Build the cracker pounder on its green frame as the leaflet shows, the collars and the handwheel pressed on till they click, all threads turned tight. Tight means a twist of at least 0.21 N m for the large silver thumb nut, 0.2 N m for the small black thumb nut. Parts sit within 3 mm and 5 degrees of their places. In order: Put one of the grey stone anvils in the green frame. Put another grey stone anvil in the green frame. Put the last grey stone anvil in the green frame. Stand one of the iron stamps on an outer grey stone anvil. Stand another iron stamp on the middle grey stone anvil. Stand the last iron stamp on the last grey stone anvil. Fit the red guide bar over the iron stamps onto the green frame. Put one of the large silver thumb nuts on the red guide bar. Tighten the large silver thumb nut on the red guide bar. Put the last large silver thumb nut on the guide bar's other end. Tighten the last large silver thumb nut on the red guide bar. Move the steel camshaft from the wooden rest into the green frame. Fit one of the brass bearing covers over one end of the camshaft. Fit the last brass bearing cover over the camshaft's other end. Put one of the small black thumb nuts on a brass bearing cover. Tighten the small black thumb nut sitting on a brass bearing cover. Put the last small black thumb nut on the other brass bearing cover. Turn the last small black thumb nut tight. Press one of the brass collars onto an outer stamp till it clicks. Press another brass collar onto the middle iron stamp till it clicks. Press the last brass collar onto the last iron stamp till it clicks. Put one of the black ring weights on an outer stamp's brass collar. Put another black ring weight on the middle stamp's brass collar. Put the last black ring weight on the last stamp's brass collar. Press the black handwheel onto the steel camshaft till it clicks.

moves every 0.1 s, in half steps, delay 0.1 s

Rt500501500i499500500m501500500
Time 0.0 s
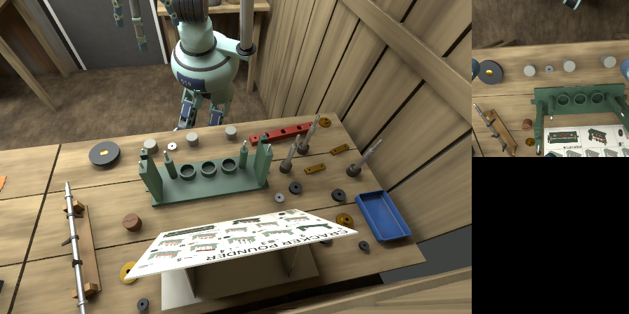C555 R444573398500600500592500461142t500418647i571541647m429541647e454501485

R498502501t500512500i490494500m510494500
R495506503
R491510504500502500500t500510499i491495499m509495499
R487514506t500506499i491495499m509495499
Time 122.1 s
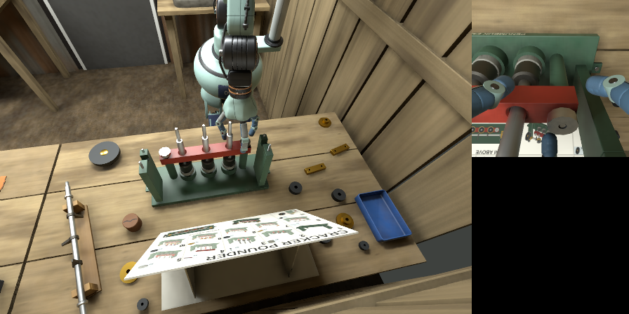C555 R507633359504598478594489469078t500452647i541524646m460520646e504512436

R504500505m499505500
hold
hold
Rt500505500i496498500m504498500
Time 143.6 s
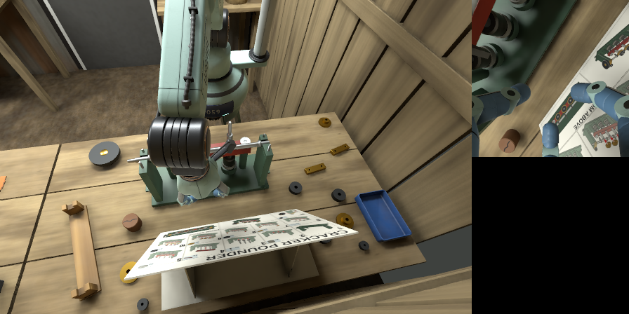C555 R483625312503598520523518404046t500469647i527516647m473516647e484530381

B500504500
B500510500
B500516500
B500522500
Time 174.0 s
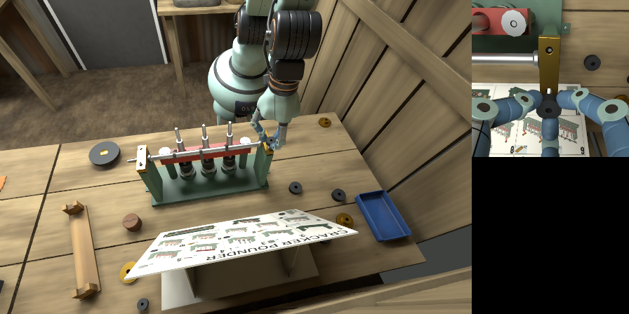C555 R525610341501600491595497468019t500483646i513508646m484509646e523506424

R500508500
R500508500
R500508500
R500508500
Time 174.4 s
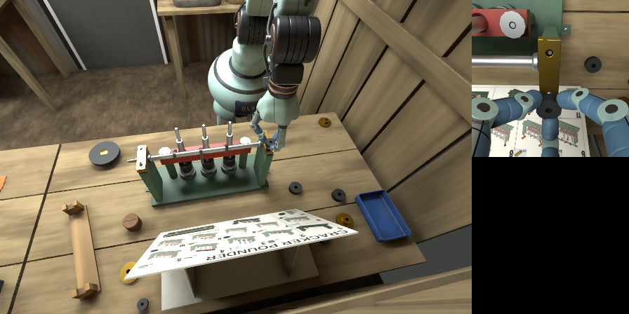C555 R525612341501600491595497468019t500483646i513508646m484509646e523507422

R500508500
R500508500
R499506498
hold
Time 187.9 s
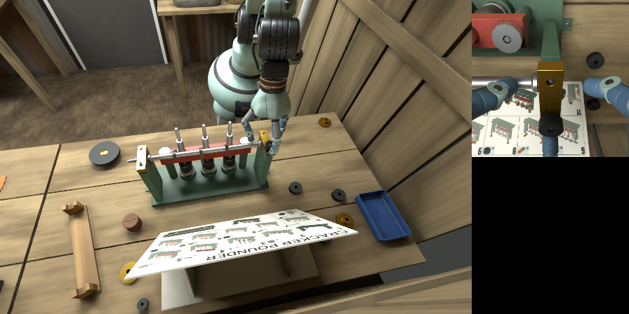C555 R524617346505597477594488468071t500457647i537522647m462522646e522504431

R502490490525498506500t500505500i496497500m504498500
R506486475529498506500t500505500i495497500m504498500
R507484468529498506500t500505500i495498500m504498500
R506492475520488504500t500505500i495497500m504497500
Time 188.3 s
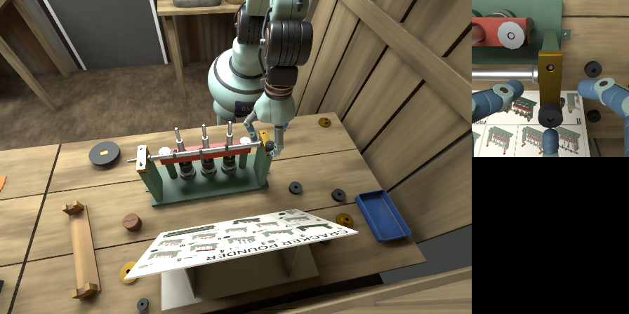C555 R525614343501600494595497468061t500462647i533519647m466520646e523506423

R503502488507478501500t500505500i495497500m504497500
R501504497500482500500t500505500i495497500m504498500
Rt500505500i495497500m504498500
R500500500t500505500i495497500m504498500
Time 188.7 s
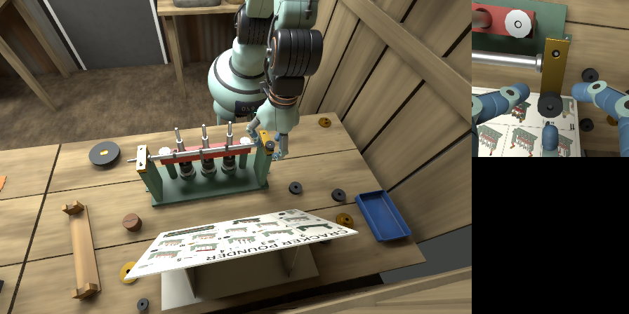C555 R525614340500600500598500479047t500470647i527515647m471517646e523509417

Rt500505500i495497500m504498500
Rt500505500i495497500m504498500
Rt500505500i495497500m504498500
Rt500505500i495497500m504498500
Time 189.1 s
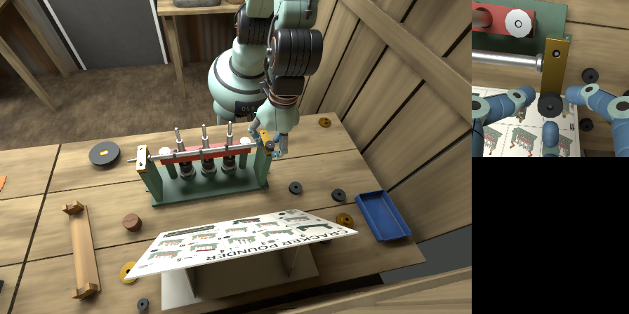C555 R525614340500600500598500479034t500476647i521512647m476514646e523509417

Rt500505500i495497500m504498500
Rt500505500i495497500m504498500
Rt500501500i495497500m504497500
Ri499500499m504497500
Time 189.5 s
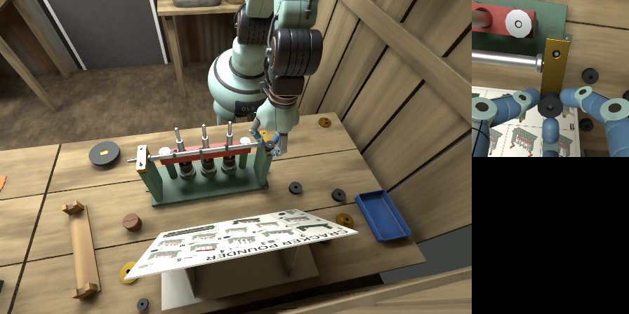C555 R525614340500600500598500479026t500480647i517510648m480512646e523509417

Rm504497500
Ri500500499m504498500
Rm504498500
Rm502499500
Rt500510496i488493494m510494494
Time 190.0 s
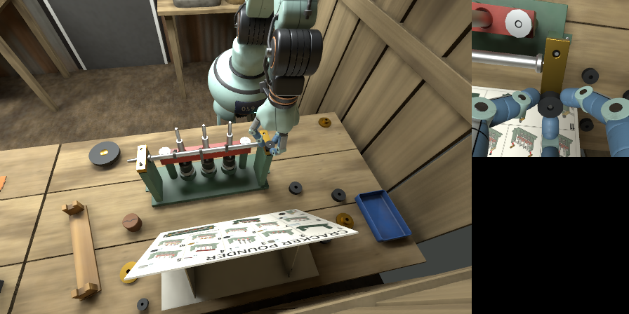C555 R525614340500600500598500479021t500480647i517509647m485509647e523509417

Rt500518491i478488487m520489487
Ri478488487m520489487
Rm519489488
R500498500500504500500t500516492
R500498500500526500500i478488486m520488487
R500498500500548500500t500517492m521488487
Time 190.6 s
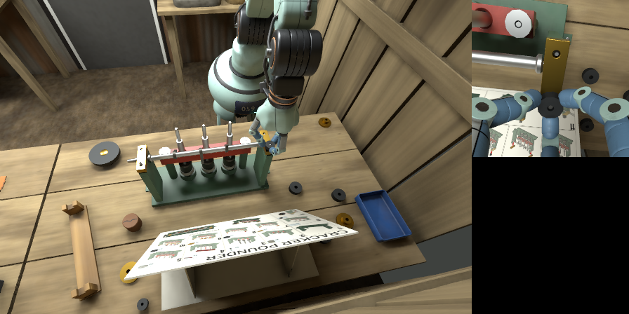C555 R525614340500600500597500475019t500482646i516509646m486508646e523509417

R500498500500556500500t500518491i476488485m521487486
R500498500500556500500t500515493i478492488m517487489
R500498500500556500500t500517491i473493485m518483486
R500498500500556500500t500519490i470492483m520481484
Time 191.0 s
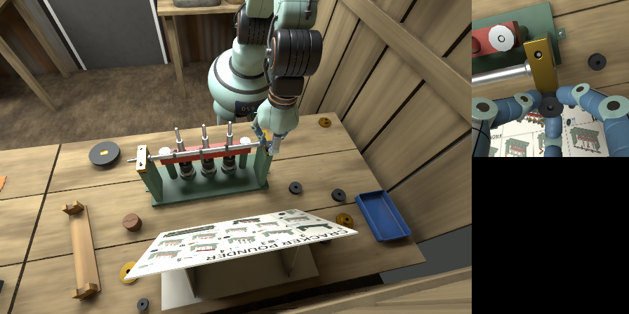C555 R525614340500600500582500443019t500482646i518505646m489511645e523509417

R500498500500556500500t500521488i467491480m522479481
R500498500500554500500i467492480
R500498500500540500500i467493480m521478481
R502498499500526500500i466494480m520477482
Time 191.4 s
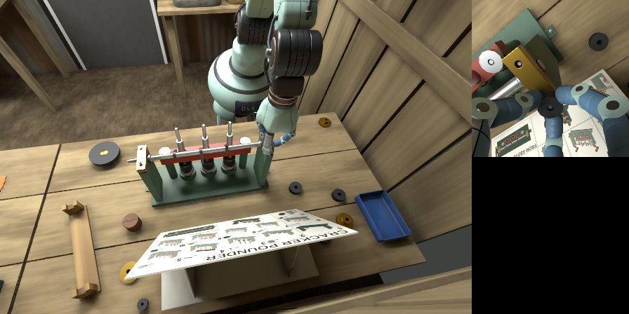C555 R525614340500600500552500415018t500483646i518504646m489512645e523509417

R502498499500520500500
R500498500500520500500i466495480m519475482
R500498500500520500500
R502498499500520500500m517474482
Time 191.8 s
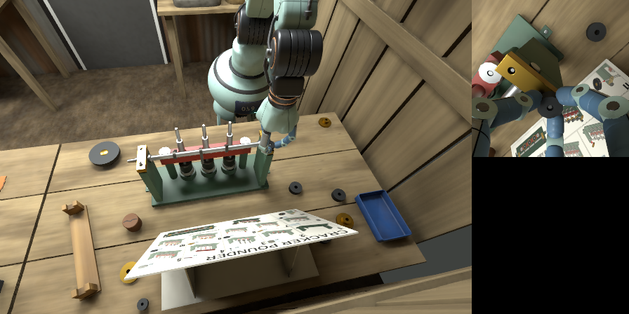C555 R525614340500600500537500407018t500482646i516507646m490512645e523509417

R502498499500520500500
R501498502500520500500
R501498502500520500500t501522488i468493480m517473481
R500500500500496500500
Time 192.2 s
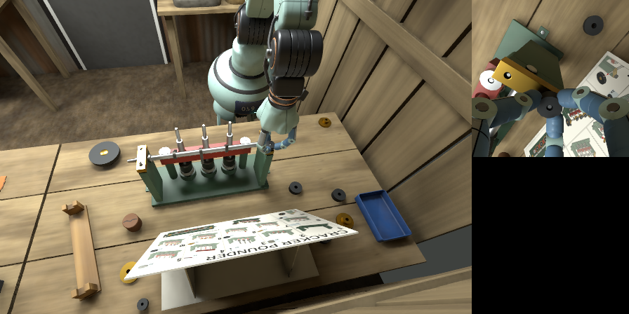C555 R525614340500600500522500402018t500482646i515507646m490512645e523509417

Rt501522488i468493480m516472481
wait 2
Rt501522488i471491481m516472481
Rt501517492i477492487m516479486
R500498500t500506498i492497497m505493497
R500494500t500499500i501500500m499500500
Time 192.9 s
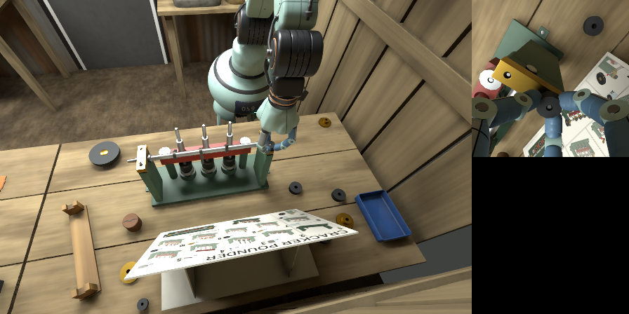C555 R525614340500600500526500404017t500482646i514509646m489511645e523509416

R504482498t500497500i502502500m497501500
R509468491500498500500t500496499i503503499m495502499
R519464471499482498500t500490499i510506500m487505500
R524474449498464496500t500492500i509505501m488504501
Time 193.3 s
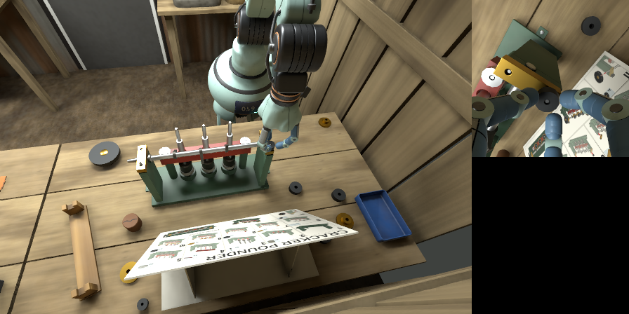C555 R526610339500600500529500404026t500477646i517511646m485513645e523509416

R526494434496450497500i507503501
R524514431494442496500m496500501
R522526434494440496500
R518532436494440496500
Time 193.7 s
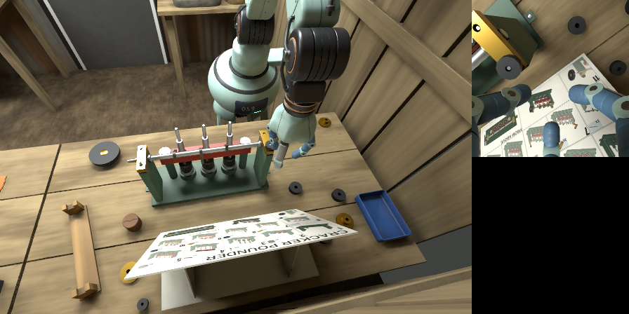C555 R532609326502600498558497419043t500470646i525515647m475516646e525514408

R518534436494444496500
R519530438495452498500
R515520448495466498500
R509512463495480498500
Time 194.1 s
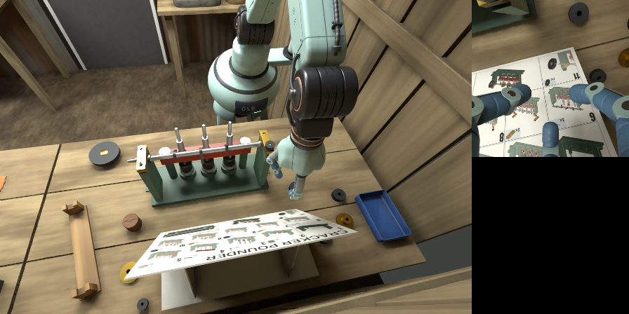C555 R536616312505600497586494449044t500470646i525515647m474515647e526522396

R504506480497490499500
hold
hold
hold
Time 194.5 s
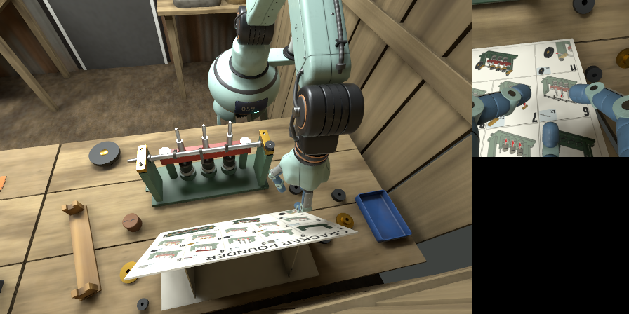C555 R537617307506600496591492458044t500470646i525515647m474515647e526526392

hold
B500497500
B500494500
B500491500
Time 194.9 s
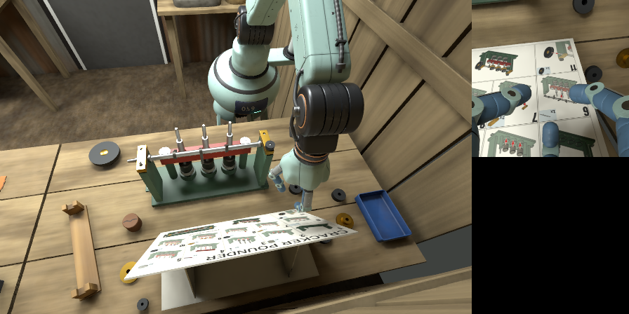C555 R537617307506600496590492458044t500470646i525515647m474515647e526526392

B500488500
B500485500
B500482500
B500479500
